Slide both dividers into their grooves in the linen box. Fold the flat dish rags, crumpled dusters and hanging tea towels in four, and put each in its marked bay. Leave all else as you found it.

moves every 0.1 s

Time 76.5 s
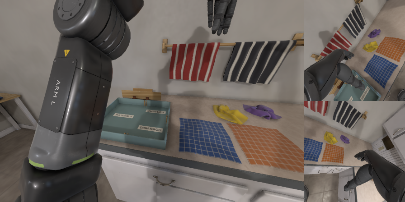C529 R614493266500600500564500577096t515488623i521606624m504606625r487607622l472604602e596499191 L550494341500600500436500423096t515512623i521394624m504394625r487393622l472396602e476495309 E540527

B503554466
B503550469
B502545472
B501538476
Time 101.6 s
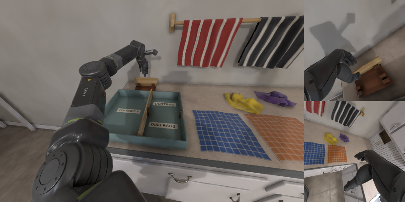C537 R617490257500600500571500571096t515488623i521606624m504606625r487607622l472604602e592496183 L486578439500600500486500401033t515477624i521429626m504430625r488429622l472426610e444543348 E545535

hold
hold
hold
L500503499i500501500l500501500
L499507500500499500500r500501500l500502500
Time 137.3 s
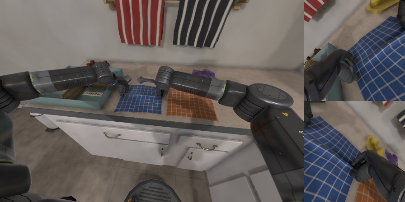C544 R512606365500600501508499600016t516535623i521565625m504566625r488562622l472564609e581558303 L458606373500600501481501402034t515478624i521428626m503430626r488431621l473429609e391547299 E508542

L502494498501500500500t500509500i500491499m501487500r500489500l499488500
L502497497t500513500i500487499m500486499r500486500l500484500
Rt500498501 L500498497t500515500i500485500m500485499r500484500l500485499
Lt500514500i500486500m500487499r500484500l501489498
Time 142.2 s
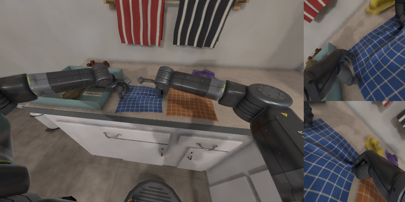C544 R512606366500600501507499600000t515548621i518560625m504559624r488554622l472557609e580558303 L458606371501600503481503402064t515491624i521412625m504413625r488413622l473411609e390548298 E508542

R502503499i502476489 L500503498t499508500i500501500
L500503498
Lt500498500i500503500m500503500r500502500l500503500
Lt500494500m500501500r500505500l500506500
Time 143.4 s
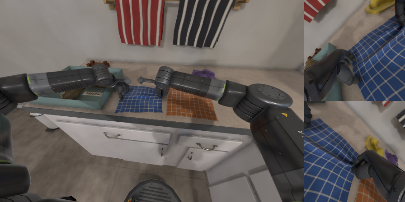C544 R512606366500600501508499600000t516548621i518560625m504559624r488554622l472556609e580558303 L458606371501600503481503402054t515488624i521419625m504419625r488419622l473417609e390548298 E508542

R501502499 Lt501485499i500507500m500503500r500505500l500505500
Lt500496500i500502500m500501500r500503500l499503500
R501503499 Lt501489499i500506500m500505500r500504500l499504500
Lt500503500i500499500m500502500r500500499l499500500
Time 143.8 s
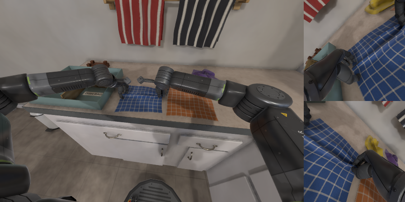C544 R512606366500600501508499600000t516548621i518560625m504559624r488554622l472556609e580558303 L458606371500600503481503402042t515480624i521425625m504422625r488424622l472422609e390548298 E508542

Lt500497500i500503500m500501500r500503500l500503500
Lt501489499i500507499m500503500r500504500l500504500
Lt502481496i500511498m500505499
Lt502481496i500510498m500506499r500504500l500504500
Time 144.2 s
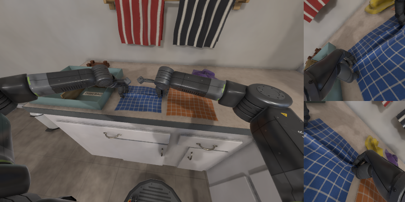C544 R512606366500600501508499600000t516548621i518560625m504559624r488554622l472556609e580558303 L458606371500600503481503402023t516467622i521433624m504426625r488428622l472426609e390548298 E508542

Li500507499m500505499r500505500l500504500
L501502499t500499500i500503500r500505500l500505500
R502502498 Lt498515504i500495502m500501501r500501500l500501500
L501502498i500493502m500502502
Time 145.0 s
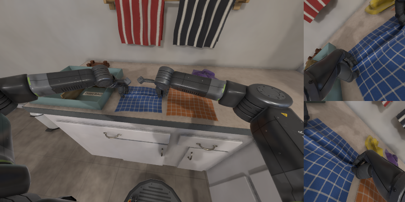C544 R512606366500600501508499600000t516548621i518560625m504559624r488554622l472556609e581558303 L458606371501600504480504402022t515470623i521433625m504432625r488433622l472431609e390548298 E508542

L500503499t503477492i500514496m500506498r500504500l500504500
Lt503474489i499514495m500507498
L501502499t503477488i499514495m500509498r500503500l500503500
L501502498t502480490r500503500l500503500
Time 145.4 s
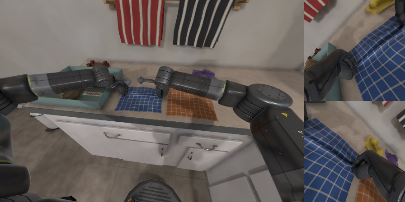C544 R512606366500600501508499600000t516548621i518560625m504559624r488554622l472556609e580558303 L458607371501600504481504402000t516455619i520442623m504438623r488438622l472436609e390548298 E508542

Lt502482491r500503500l500503500
L500503499t502484493i500513496r500503500l500503500
Lm500504499r500503500l500503500
hold
Lt502478489i499517494m500505499r500502500l500502500
L501503498t503474485i498520492m500507498r500502500
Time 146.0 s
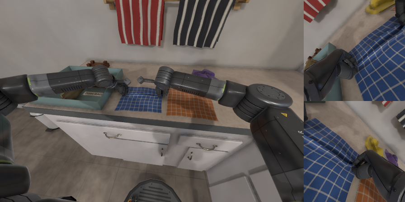C544 R512606366500600501508499600000t516548621i518560625m504559624r488554622l472556609e581558303 L458606371501600504481504402000t517455620i521442624m504441623r488442622l472440609e390548298 E508542

Lt503473484l500502500
Lt504471483i500522491m501507497r500502500l500502500
Lm501507497
Lt507471482i504523490
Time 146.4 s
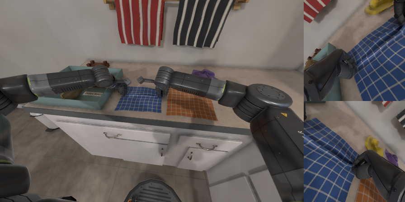C544 R511606366500600501507499600000t516548621i519560625m504559624r488554622l472556609e580558303 L458606371501600504480504402000t514454620i516441625m503442623r488445622l473443609e390548298 E508542

Lt507470482i504524490m501508497r500502500l500501500
L499503500
Ll500501500
Li501525489m501509496l500501500
Lt505469481l500501500
Ll500501500
Lr500501500
Lm501509496l500501500
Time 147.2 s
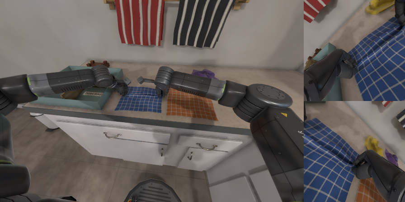C544 R512606366500600501507499600000t516548621i519560625m504559624r488554622l472556609e580558303 L458606371501600504480504402000t515454621i519441625m504442624r488447622l473445609e390548298 E508542

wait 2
R502499499 L500500499
R502494499 L500495499
R502487500 L501488500
R501479500t505531480 L501479500i501526489m500510496
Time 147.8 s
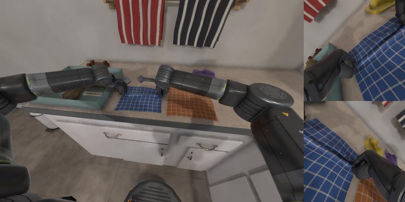C544 R512604365500600500508500600000t516548621i519560625m504559624r488554622l472556609e581557302 L458605370501600503481503402000t515454621i519441625m504443624r488447622l473445609e390547297 E508542

R501473499 L502473501i501526488
R501471499 L501471502t505469480
R501471501501500500500 L502471504t505468480i500527488r500501500l500501500
R501473503 L501472505
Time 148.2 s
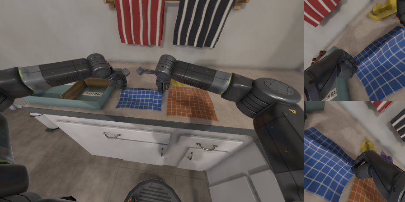C544 R512594366500600501508499600000t516548621i519560625m504559624r488554622l472556609e580553303 L458595372500600503481503402000t516454621i520441626m503445623r488447622l473445609e390544298 E508542

R501473505502499500500e497485500 L502473507e506487503
R502474507503500500500e498486499 L502474509501500500500t504468480m501507497r500501500l500501500
R503474510504500500500e495486500 L503474511503500500500i498528487
R503476512504500500500 L503475513504499499500r500501500l500501500
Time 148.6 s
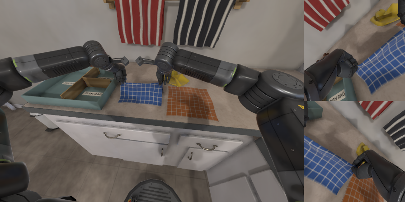C544 R512585369501600504507496600000t516548621i519560625m504559624r488554622l472556609e579547302 L458585375500600504481504402000t517453621i521441626m504447623r488449622l473447609e392540298 E508542

R503475514504500500500 L503474515504500499500t504468479
R503477516505500500500 L503477516505500499500
R503477517506500500500 L502478518506500499500
R504479518506500500500 L503479518506500499500
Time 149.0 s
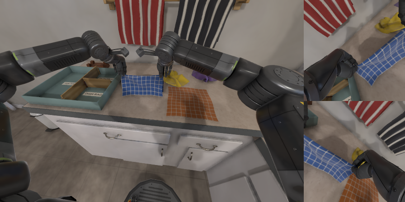C544 R513576376501599510507490599000t516548621i519560625m504559624r488554622l472556609e577544302 L459576383502599511481511402000t517453621i521440626m504447623r488449622l473447609e395538300 E508542

R504483515506500499500 L503483516505500500500
R503487512505500499500 L503486512504500500500
R502491507 L502491507
R502495503 L501495503
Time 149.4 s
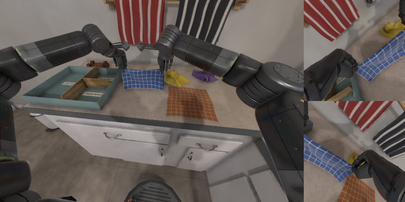C544 R514571381502599516507484598000t516548621i519560625m504559624r488554622l472556609e575542303 L460571388502599516481516403000t517453621i521440626m504447623r488449622l473447609e398537302 E508542

L501498500501500500500
hold
hold
hold
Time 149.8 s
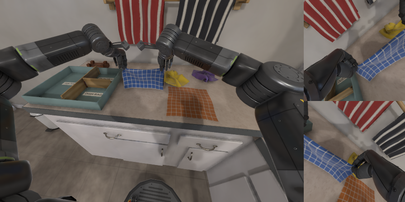C544 R514571382502599516507484598000t516548621i519560625m504559624r488554622l472556609e575542303 L460571389503599516481517403000t517453621i521440626m504447623r488449622l473447609e398537302 E508542

hold
hold
hold
hold
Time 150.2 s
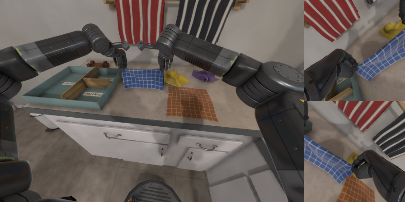C544 R514571382502599516507484598000t516548621i519560625m504559624r488554622l472556609e575542303 L460571389503599516481517403000t517453621i521440626m504447623r488449622l473447609e398537302 E508542

hold
hold
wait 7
R501499499501500501500 L501499498
R501503497503500500500 L500503497502500499500
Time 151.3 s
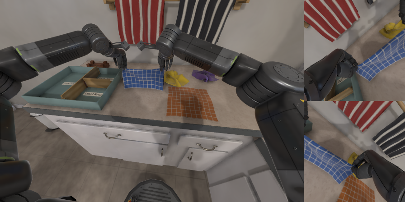C544 R514571382501599517507483598000t516548621i519560625m504559624r488554622l472556609e575543303 L460571389503599516481517403000t517453621i521440626m504447623r488449622l473447609e398537302 E508542

R501509495505500500500 L500508494505500499500
R500515491508500500500 L500514491507500498500
R499518488509500500500e515508497 L500516487509500498500
R499518484510500500500e515509497 L499517484510500498500
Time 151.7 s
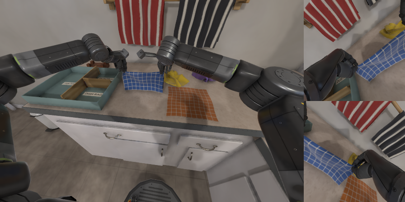C544 R514576380501597525507474596000t516548621i519560625m504559625r488554622l472556609e579546302 L459576386505597524482525405000t517453621i521440626m504447623r488449622l473447609e393540299 E508542

R499517481510500499500 L499517481510500498500
R498515477510500500500 L498514477510500498500
R498512475509500500500 L498513475509500498500e481513483
R498512473508500500500 L498511473507500498500e483510483
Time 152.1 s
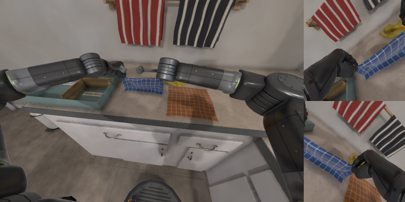C544 R513582372502592538507462592000t516548621i519560625m504559625r488554622l472556609e585549301 L459582379507593537483538409000t517453621i521440626m504447623r488449622l473447609e386546293 E508542

R498511474505500499500 L498511474505500499500e486508485
R498513475 L498511475
R498512477501500500500 L498512477
R498513477e500505500 L498513477
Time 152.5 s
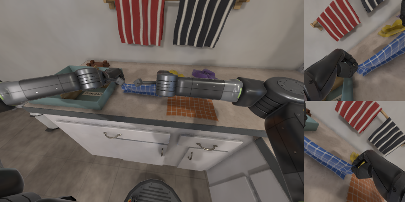C544 R512586363502590543507457590000t516548621i519560625m504559625r488554622l472556609e587552300 L458586370508591542483542411000t517453621i521440626m504447623r488449622l473447609e381549288 E508542

R498514478e500504500 L498514477
R498514477 L499514477
R498515478 L498515478
R498516479 L499516479
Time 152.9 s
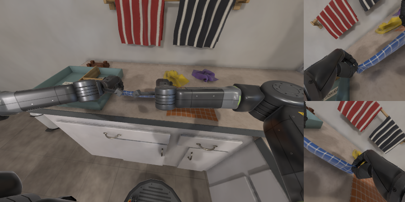C544 R511592355502590543507457590000t516548621i519560625m504559625r488554622l472556609e587555301 L457592362508591541483542411000t517453621i521440626m504447623r488449622l473447609e378552284 E508542

R498517480 L499516479
R499517480 L499517480
R499517480 L498517480
R498516480e495507502 L498516481
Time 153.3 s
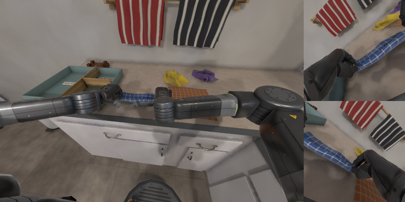C544 R510599348502590543507457590000t516548621i519560625m504559625r488554622l472556609e587559301 L456599354508591541483542411000t517453621i521440626m504447623r488449622l473447609e376555281 E508542

R498515482 L499514482
R498511485 L499511485
R500508488 L500508488
L500504493
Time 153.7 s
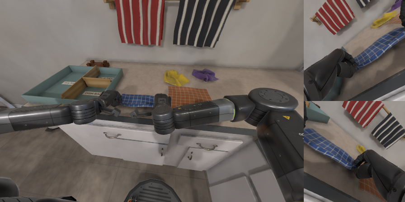C544 R509604342502590543507457590000t516548621i519560625m504559625r488554622l472556609e585561301 L455604348508591541483542411000t517453621i521440626m504447623r488449622l473447609e374557278 E508542

R501501497
hold
hold
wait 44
R501492500499500500500 L501492500
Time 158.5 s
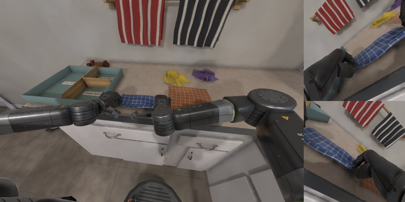C544 R509604341502590543507457590000t516548621i519560625m504559625r488554622l472556609e585561301 L455604348508591541483542411000t517453621i521440626m504447623r488449622l473447609e374557278 E508542

R501483501498500500500 L501483502499500500500
R502473504497500500500 L501473505497501501500e501486501
R503467507496500499500 L502467507497501501500
R503463510496500500500 L503463510497501501500
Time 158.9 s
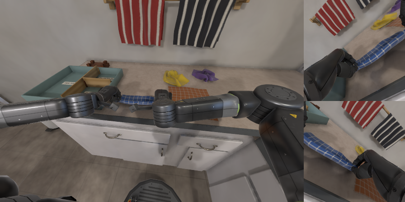C544 R510596343503592539507461592000t516548621i519560625m504559625r488554622l472556609e586557301 L455596350508592539482539410000t517453621i521440626m504447623r488449622l473447609e374554278 E508542

R502461513496500500500e500476499 L503461513497500501500
R503460517e500475498 L503459518497500501500
R503460520498500500500 L504460521
R504462524 L504461524499500500500
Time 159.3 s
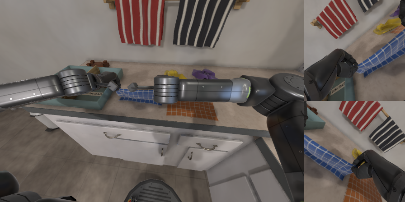C544 R510581349503594535507465593000t516548621i519560625m504559625r488554622l472556609e587548300 L456581356507593535482536408000t517453621i521440626m504447623r488449622l473447609e377548282 E508542

R505467527499500500500 L505467526499500500500
R505474530 L505473529
R505479532500500500500 L505479532e515488517
R505483535500500501500 L505483535e517488518
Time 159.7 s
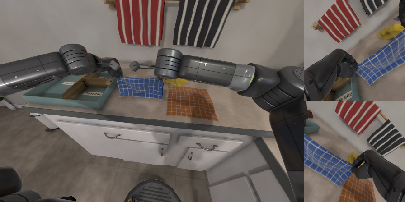C544 R512571361503594534506466594000t516548621i519560625m504559625r488554622l472556609e585544300 L457571368507594534481534408000t517453621i521440626m504447623r488449622l473447609e382543288 E508542

R506485538 L505485538e520488520
R507489540 L506488540
R506491541e486497504 L507491541
R506495540 L506496541
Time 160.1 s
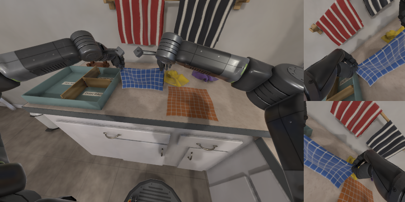C544 R513567377503594533507467594000t516548621i519560625m504559625r488554622l472556609e581543301 L459567383507594533481534408000t517453621i521440626m504447623r488449622l473447609e390539296 E508542

R506498539502500500500 L506498540
R506503537503500500500 L505502537502500500500
R506503534 L506502534503500500500
R505504528503500500500 L504503527503499500500
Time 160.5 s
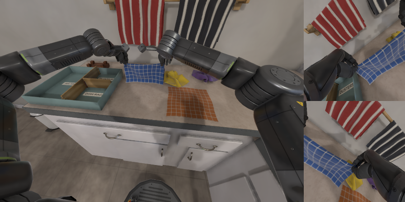C544 R515568392503594535507465593000t516548621i519560625m504559625r488554622l472556609e575545303 L461568398507594535481535408000t517453621i521440626m504447623r488449622l473447609e398540303 E508542

R504504520503500500500 L504502520503499499500
R502502510 L502501510
hold
hold
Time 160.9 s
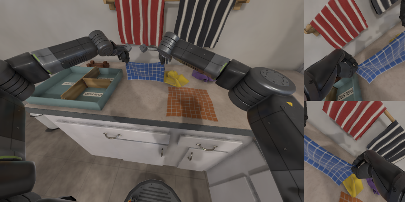C544 R516569397503593537506463593000t516548621i519560625m504559625r488554622l472556609e572546304 L462569404507593537482537409000t517453621i521440626m504447623r488449622l473447609e401541305 E508542

hold
hold
hold
hold
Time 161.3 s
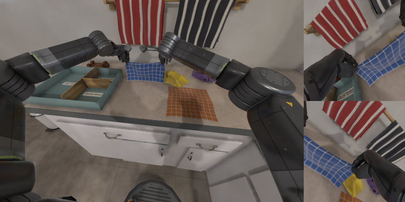C544 R516569398503593537506463593000t516548621i519560625m504559625r488554622l472556609e572546304 L462569404508593537482538409000t517453621i521440626m504447623r488449622l473447609e401541306 E508542

hold
hold
hold
hold
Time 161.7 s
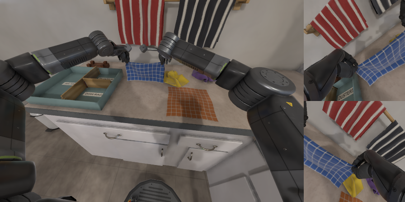C544 R516569398503593537507463593000t516548621i519560625m504559625r488554622l472556609e572546304 L462569404507593537482538409000t517453621i521440626m504447623r488449622l473447609e401541306 E508542

R501499499
hold
hold
R501504496501500500500 L501502497
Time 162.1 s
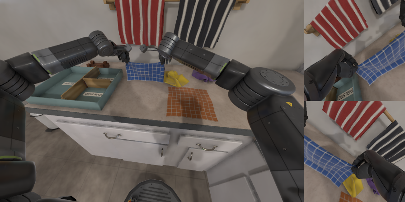C544 R516569398503593537507463593000t516548621i519560625m504559625r488554622l472556609e572547304 L462569404507593537482538409000t517453621i521440626m504447623r488449622l473447609e401541306 E508542

R500509494502500500500 L501506494502501500500
R501516491503500500500e510508499 L500510491503501500500
R500518488504500500500e511508499 L499512488503500500500e489506493
R499518484503500500500 L498512484503500500500e489505493
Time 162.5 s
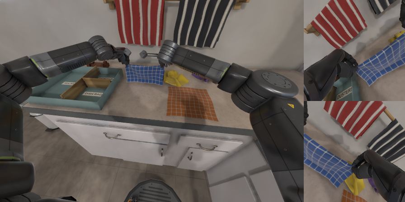C544 R516574395503591540506460591000t516548621i519560625m504559625r488554622l472556609e575548303 L461572402508592539482540410000t517453621i521440626m504447623r488449622l473447609e398543304 E508542

R499514481502500500500 L499510481
R499512478 L498509478501500500500
R499510476 L498508476
R497507474 L498506474
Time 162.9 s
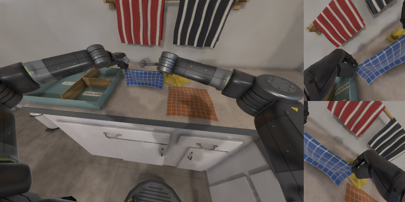C544 R515579387503591542506458590000t516548621i519560625m504559625r488554622l472556609e580551302 L461576394508591542482542411000t517453621i521440626m504447623r488449622l473447609e393545300 E508542

R497505472 L497506472
R497505471e509500497 L497506472
R498505473e506499498 L498506472
R498504475e506500498 L498506474
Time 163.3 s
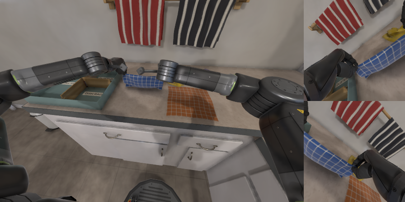C544 R514582377503591542506458590000t516548621i519560625m504559625r488554622l472556609e584552301 L459579384508591542482542411000t517453621i521440626m504447623r488449622l473447609e387547295 E508542

R498503477e503501499 L498505476
R499502480500500500500 L498504481
R500501485 L500502486
R500501491 L501501492
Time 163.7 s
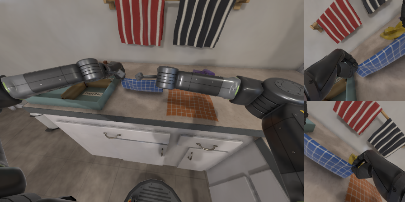C544 R513583370503591542506458590000t516548621i519560625m504559625r488554622l472556609e586553301 L458581377508591541482542411000t517452621i521440626m504447623r488449622l473447609e384548291 E508542

L501499496
hold
hold
hold
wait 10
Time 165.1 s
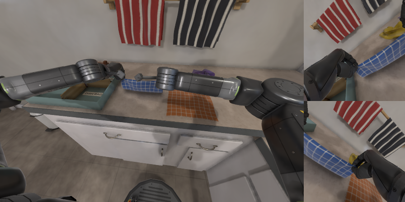C544 R513583369503591542506458590000t516548621i519560625m504559625r488554622l472556609e586553301 L458581376508591541482542411000t517452621i521440626m504447623r488449622l473447609e383548291 E508542

R501500495 L501501495
R500502492 L500504492
R500505487 L499508487
R499507484 L499510484
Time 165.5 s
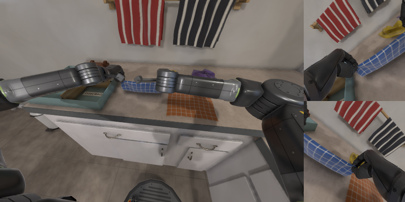C544 R512585366503591542506458590000t516548621i519560625m504559625r488554622l472556609e586553301 L458583373508591541482542411000t517452621i521440626m504447623r488449622l473447609e382549290 E508542

R499509482 L499513482
R499510481 L499514481
R499512481e500503500 L499515481e493504491
R499513481 L499515481
